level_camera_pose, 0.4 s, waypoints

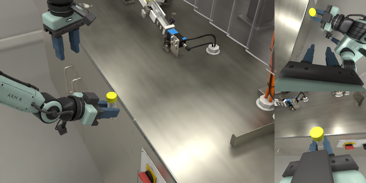R -59 768 776, 71 50 50, 57 0 -82, 23. L -177 587 817, 0 100 0, -71 0 -71, 39. Camera 825, 2 67 74, 100 -2 0
R485692444571550550557500418023 L456647454500600500429500429039

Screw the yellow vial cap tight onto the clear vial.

R485692444571550550557500418000 L479659446500600500446500416039
